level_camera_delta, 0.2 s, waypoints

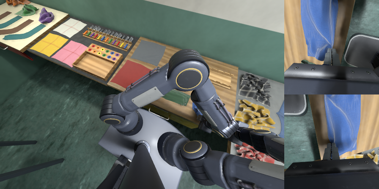R 490 619 54, 12 94 31, 39 -33 86, 2. L 361 620 110, 14 94 31, -39 34 -86, 2. Base. Head 30 66. Camera 1464, 0 91 40, 100 0 0

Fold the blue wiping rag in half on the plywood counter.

R500500500499500500521 L500500500500500500519 B500500500
